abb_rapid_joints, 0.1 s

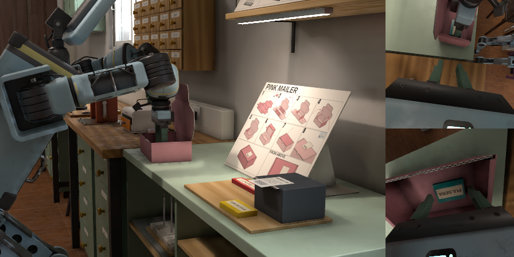R joints 137 3 -104 86 -75 78 -99, 489 55 40, 1 0 -100, 3 100 0, 84. L joints 137 59 -87 99 -58 84 -49, 509 244 176, -1 -50 -87, -100 3 0, 32. Torso joints 317. Base. Camera 69 -1664 362, 30 94 -15, 95 -30 0
T_ROB_R: MoveAbsJ [137.0,2.5,-104.2,85.6,-75.3,77.8,-98.7], vmax, fine, tool0;
T_ROB_R: g_MoveTo 83.6;
T_ROB_L: MoveAbsJ [136.8,59.2,-86.9,99.2,-57.6,83.8,-48.6], vmax, fine, tool0;
T_ROB_L: g_MoveTo 31.5;
Set_torso [317.2];
Set_base [0.0,0.0,0.0];

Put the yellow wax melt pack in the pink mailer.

T_ROB_R: MoveAbsJ [140.3,3.1,-100.9,84.7,-72.2,82.0,-99.7], vmax, fine, tool0;
